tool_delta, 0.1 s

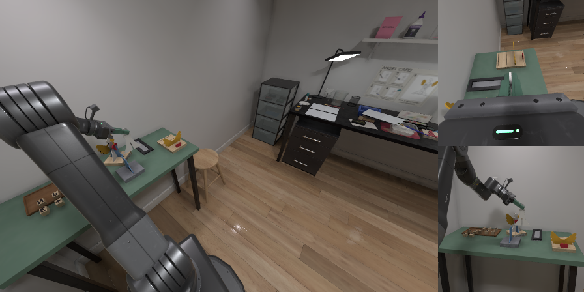R -467 399 618, 51 57 64, 78 1 -62, 4. Base. Camera 1425, 0 62 78, 100 0 0

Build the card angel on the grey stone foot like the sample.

R481514464499500500496 B500500500
